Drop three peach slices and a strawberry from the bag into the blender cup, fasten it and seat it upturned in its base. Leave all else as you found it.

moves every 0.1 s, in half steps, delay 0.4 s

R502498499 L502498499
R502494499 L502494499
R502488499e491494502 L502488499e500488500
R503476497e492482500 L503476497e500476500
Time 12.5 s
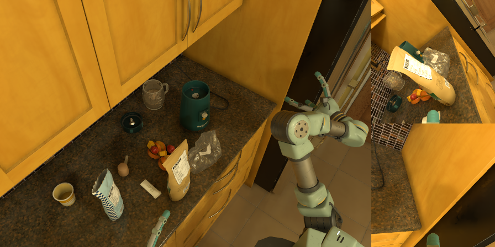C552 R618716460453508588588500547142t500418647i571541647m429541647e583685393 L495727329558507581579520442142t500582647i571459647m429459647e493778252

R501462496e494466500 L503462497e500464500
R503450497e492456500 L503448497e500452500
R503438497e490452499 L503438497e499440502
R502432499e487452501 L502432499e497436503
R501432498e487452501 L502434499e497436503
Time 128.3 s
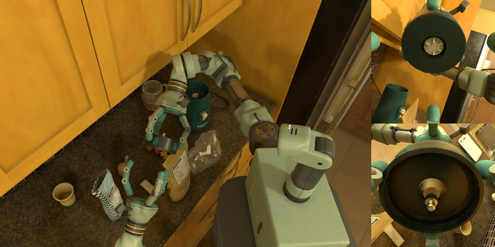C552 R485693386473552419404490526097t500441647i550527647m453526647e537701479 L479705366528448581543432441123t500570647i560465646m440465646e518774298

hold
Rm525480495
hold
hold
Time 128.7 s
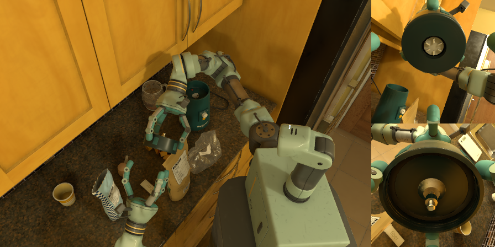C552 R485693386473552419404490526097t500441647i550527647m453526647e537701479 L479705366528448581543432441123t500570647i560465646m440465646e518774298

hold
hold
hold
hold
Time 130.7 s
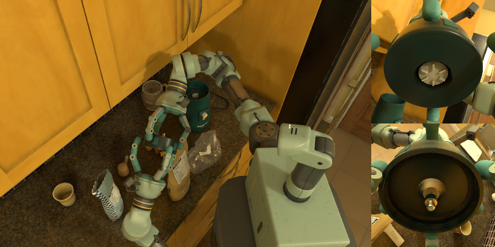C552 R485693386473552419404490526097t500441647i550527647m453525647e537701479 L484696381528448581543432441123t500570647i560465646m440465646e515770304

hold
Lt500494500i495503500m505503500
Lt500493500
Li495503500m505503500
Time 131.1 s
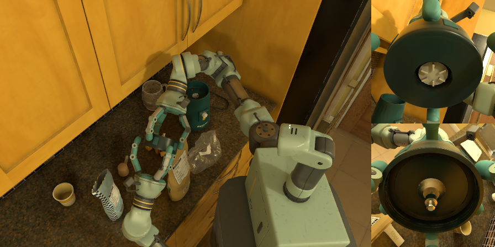C552 R485693386473552419404490526097t500441647i550527647m453525647e537701479 L484696381528448581543432441123t500570647i560465646m440465646e515770304

Li495503500m505503500
Li495503500m505503500
Lt500499500i495503500m505503500
Ri476480496 Lt500497500i495503500m505503500
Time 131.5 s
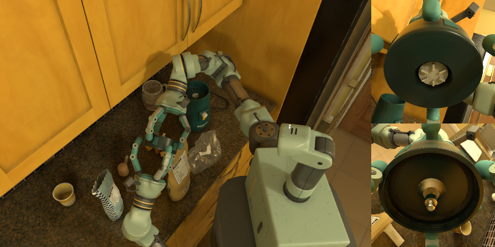C552 R485693386473552419404490526097t500441647i550527647m453525647e537701479 L484696381528448581543432441113t500564647i556468646m444468646e515770304

Lt500496500i499501500m501501500
Lt500496500
Lt500496500
Lt500490500i485508500m515508500
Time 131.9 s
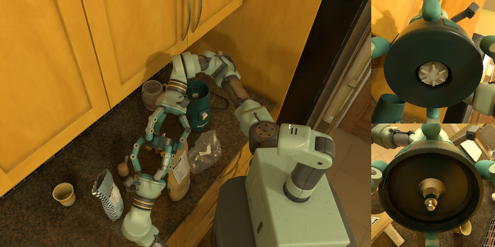C552 R485693386473552419404490526097t500441647i550527647m453525647e537701479 L484696381528448581543432441104t500562647i551471646m449471646e515770304

Lt500479499i470516496m529516496
Lt500470496i460523490m540523490
Li461522490
hold
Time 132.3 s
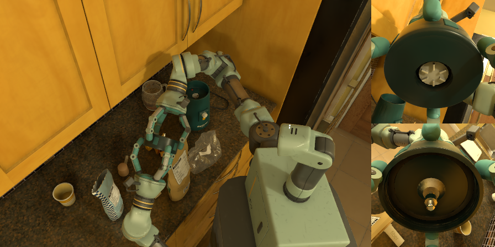C552 R485693386473552419404490526097t500440647i550527647m453525647e537701479 L484696381528448581543432441101t500559646i551471646m449471646e515770304

hold
hold
hold
hold
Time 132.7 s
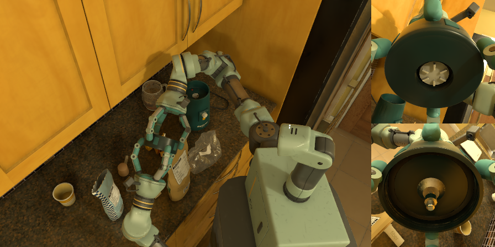C552 R485693386473552419404490526097t500440647i551526647m453525647e537701479 L484696381528448581543432441097t500558646i549473646m451472646e515770304

hold
hold
Ri476482496m524480495
hold
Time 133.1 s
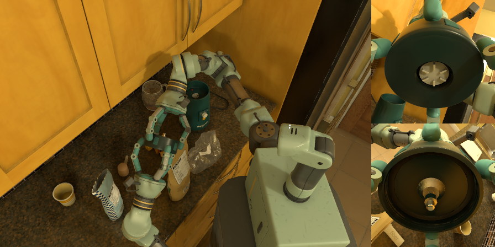C552 R485693386473552419404490526097t500440647i551526647m453525647e537701479 L484696381528448581543432441097t500558646i549472646m451472646e515770304

hold
hold
hold
hold
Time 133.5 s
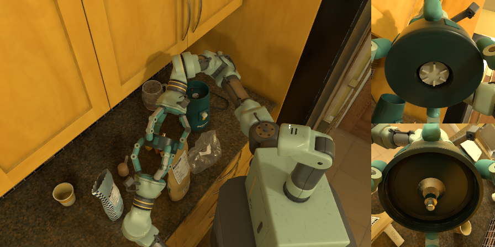C552 R485693386473552419404490526097t500440647i551526647m453525647e537701479 L484696381528448581543432441097t500558646i549472646m451472646e515770304

hold
hold
hold
hold
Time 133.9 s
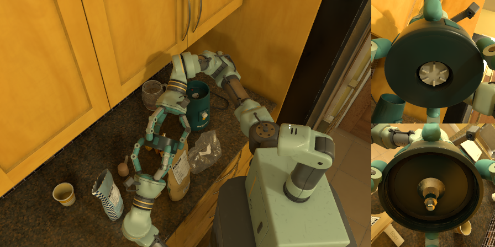C552 R485693386473552419404490526097t500440647i550526647m453525647e537701479 L484696381528448581543432441097t500558646i549472646m451472646e515770304

hold
hold
hold
hold
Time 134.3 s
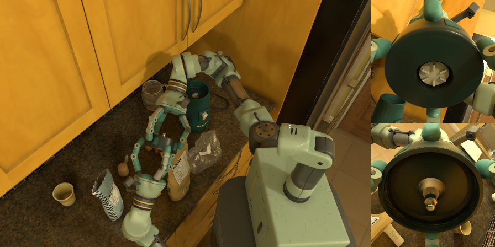C552 R485693386473552419404490526097t500440647i550526647m453525647e537701479 L484696381528448581543432441097t500558646i549472646m451472646e515770304

hold
hold
hold
hold
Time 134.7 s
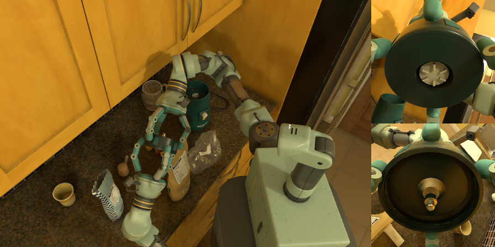C552 R485693386473552419404490526097t500440647i550526647m453525647e537701479 L484696381528448581543432441097t500558646i549472646m451472646e515770304

hold
hold
Rm523479495
hold
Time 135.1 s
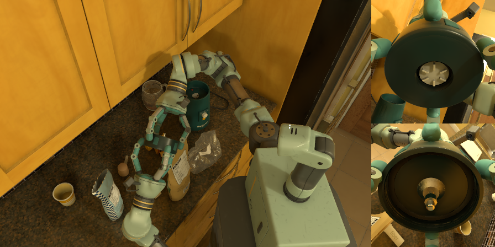C552 R485693386473552419404490526097t500440647i550526647m453525647e537701479 L484696381528448581543432441097t500558646i549472646m451472646e515770304

hold
hold
hold
hold
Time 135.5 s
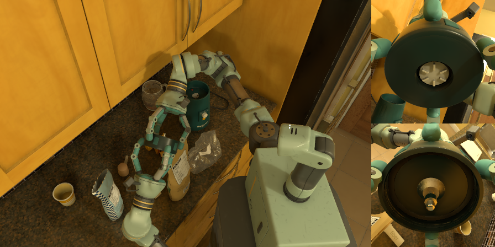C552 R485693386473552419404490526097t500440647i550526647m453525647e537701479 L484696381528448581543432441097t500558646i549472646m451472646e515770304

hold
hold
hold
hold
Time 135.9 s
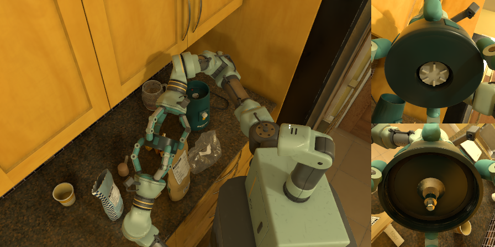C552 R485693386472552419404490526097t500440647i550526647m453525647e537701479 L484696381528448581543432441097t500558646i548472646m451472646e515770304

hold
hold
hold
hold
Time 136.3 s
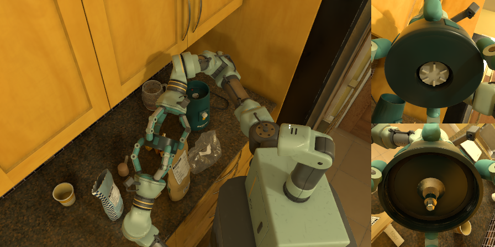C552 R485693386472552419404490526097t500440647i550526647m453525647e537701479 L484696381528448581543432441097t500558646i548472646m451472646e515770304

hold
hold
hold
hold
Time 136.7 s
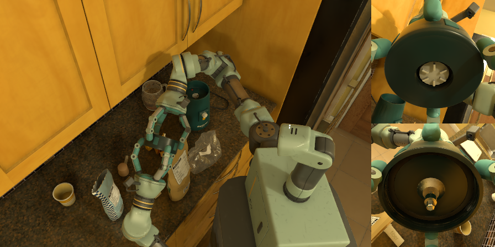C552 R485693386472552419404490526097t500440647i550526647m453525647e537701479 L484696381528448581543432441097t500558646i548472646m451472646e515770304

hold
hold
hold
hold
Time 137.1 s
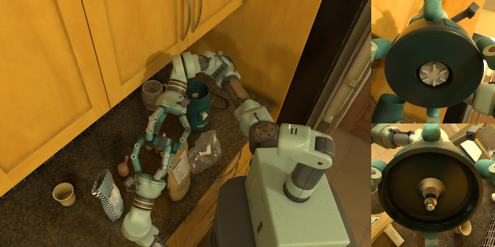C552 R485693386472552419404490526097t500440647i550526647m453525647e537701479 L484696381528448581543432441097t500558646i548472646m451472646e515770304

hold
hold
hold
hold
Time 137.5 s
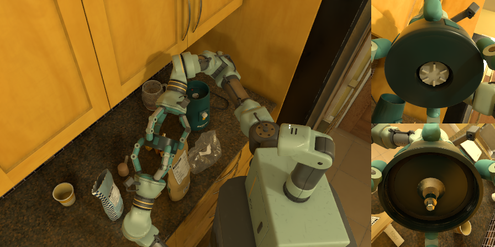C552 R485693386472552419404490526097t500440647i550526647m453525647e537701479 L484696381528448581543432441097t500558646i548472646m451472646e515770304

hold
hold
hold
hold
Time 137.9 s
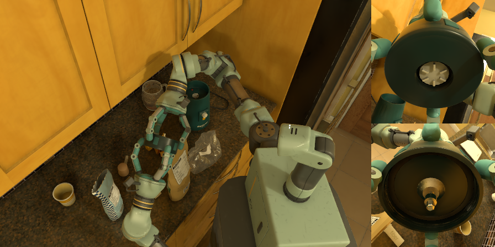C552 R485693386472552419404490526097t500440647i550526647m453525647e537701479 L484696381528448581543432441097t500558646i548472646m451472646e515770304

hold
hold
hold
hold
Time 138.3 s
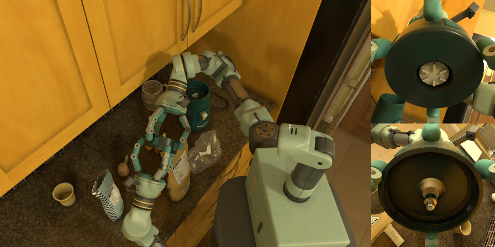C552 R485693386472552419404490526097t500440647i550526647m453525647e537701479 L484696381528448581543432441097t500558646i548472646m451472646e515770304

hold
hold
hold
hold
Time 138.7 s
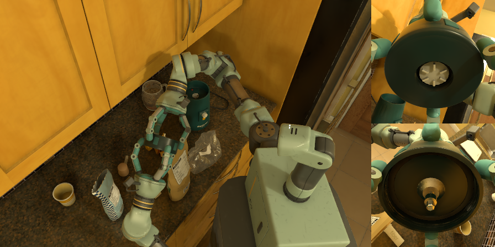C552 R485693386472552419404490526097t500440647i550526647m453525647e537701479 L484696381528448581543432441097t500558646i548472646m451472646e515770304

hold
hold
hold
hold
